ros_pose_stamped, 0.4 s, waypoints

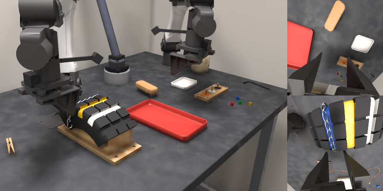R 186 -415 900, -2 -1 -100, 100 -9 -1, 45. L 270 -9 910, -6 3 -100, -4 100 3, 75. Camera 717 -854 1238, -52 75 -41, 82 58 2
right_pose: {position: {x: 0.1858, y: -0.4145, z: 0.8997}, orientation: {x: -0.739, y: -0.674, z: 0.009, w: 0.001}}
right_gripper: {position: 0.0451}
left_pose: {position: {x: 0.2704, y: -0.0089, z: 0.9105}, orientation: {x: 0.021, y: -0.999, z: -0.016, w: 0.029}}
left_gripper: {position: 0.0750}

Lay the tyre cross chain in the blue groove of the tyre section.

right_pose: {position: {x: 0.1840, y: -0.4172, z: 0.9113}, orientation: {x: -0.739, y: -0.673, z: 0.012, w: -0.020}}
left_pose: {position: {x: 0.2703, y: -0.0089, z: 0.9105}, orientation: {x: 0.021, y: -0.999, z: -0.016, w: 0.029}}
